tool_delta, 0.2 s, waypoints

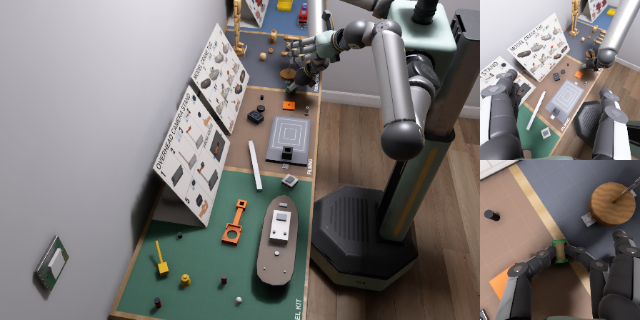R 246 1159 1589, -39 85 37, 63 -5 78, 10, tips 0 -14 144, 23 86 141, 0 14 147, -23 88 140. L 234 727 1193, -37 64 67, 91 11 40, 126, tips 0 76 145, 23 -74 147, 0 -74 147, -23 -74 147. Base. Camera 1188, 1 72 70, 100 -1 0

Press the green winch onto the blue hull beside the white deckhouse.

R532503449501500500490t500510497i500493504m500483492r500491505 L500500500500500500500 B500500500
